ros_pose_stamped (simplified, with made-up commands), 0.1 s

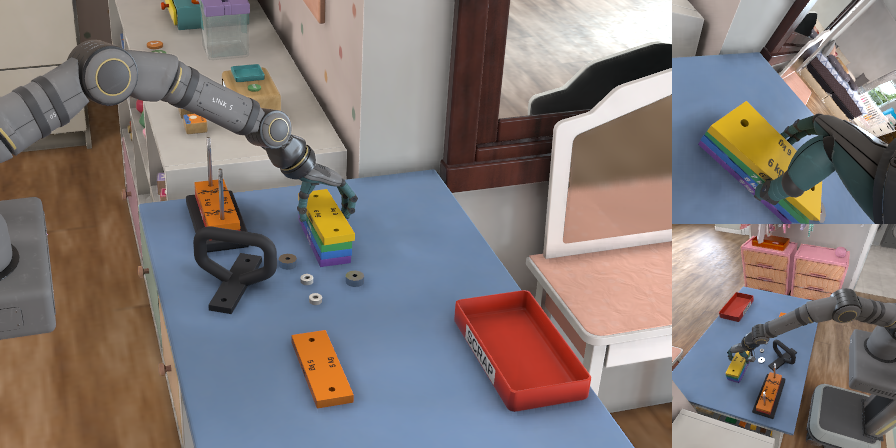R 659 173 58, -1 0 -100, 100 0 -1, 65, tips 13 0 104, 20 78 105, 6 78 106. Base. Camera 202 -1485 1081, 24 82 -52, 96 -27 2
pose: {position: {x: 0.6589, y: 0.1726, z: 0.0584}, orientation: {x: -0.707, y: -0.707, z: 0.001, w: 0.003}}
gripper: {position: 0.0651}
thumb: {thumb_x: 0.0127, thumb_y: 0.0002, thumb_z: 0.1041}
index: {index_x: 0.0202, index_y: 0.0780, index_z: 0.1054}
middle: {middle_x: 0.0056, middle_y: 0.0779, middle_z: 0.1056}
base: {forward: 0.0000, left: 0.0000, turn_left: 0.000}

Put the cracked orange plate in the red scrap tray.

pose: {position: {x: 0.6554, y: 0.1748, z: 0.0796}, orientation: {x: -0.707, y: -0.707, z: 0.001, w: 0.002}}
thumb: {thumb_x: 0.0122, thumb_y: 0.0000, thumb_z: 0.1040}
index: {index_x: 0.0203, index_y: 0.0781, index_z: 0.1054}
middle: {middle_x: 0.0059, middle_y: 0.0778, middle_z: 0.1056}
base: {forward: 0.0000, left: 0.0001, turn_left: 0.000}
